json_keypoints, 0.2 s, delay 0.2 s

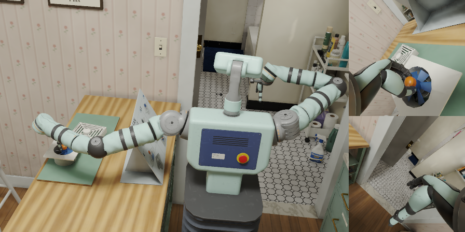R 444 -175 272, 0 0 -100, 100 0 0, 81, tips 13 -10 103, 18 89 104, 3 90 105. L 137 736 89, 0 -1 -100, -95 33 0, 23, tips 12 -21 104, 20 -56 105, 5 -57 105. Base. Camera -1337 172 1207, 85 3 -52, 7 -100 5
{"right": {"points": [444.4, -175.2, 392.1, 393.7, -175.1, 272.3, 494.3, -175.2, 271.9], "thumb": [12.6, -10.4, 103.3], "index": [17.8, 89.0, 104.3], "middle": [3.4, 89.6, 105.3]}, "left": {"points": [137.0, 736.8, 209.3, 116.8, 743.2, 89.3, 157.4, 729.2, 89.4], "thumb": [11.6, -20.9, 104.4], "index": [20.2, -55.9, 105.2], "middle": [5.2, -56.9, 104.9]}, "base": [0.0, 0.0, 0.000]}

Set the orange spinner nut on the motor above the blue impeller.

{"right": {"points": [445.2, -174.7, 391.9, 394.4, -174.5, 272.1, 495.0, -174.5, 271.7], "thumb": [12.6, -10.3, 103.3]}, "left": {"points": [137.7, 737.3, 212.6, 114.8, 729.7, 92.6, 160.3, 743.9, 92.5], "thumb": [11.0, -20.1, 104.4], "index": [20.1, -58.8, 105.2], "middle": [5.2, -60.0, 104.9]}, "base": [0.1, 0.1, 0.000]}
